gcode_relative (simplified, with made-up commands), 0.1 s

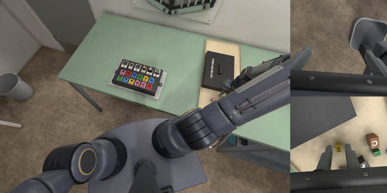R 213 -545 35, 0 1 -100, -80 -60 -1, 26. L 171 459 357, 0 0 -100, 10 -99 0, 110. Base. Head -15 66. Camera 28 -16 745, 39 -10 -91, -26 -97 0

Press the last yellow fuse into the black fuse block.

T1 G91 G1 X0.0 Y-0.1 Z-1.9
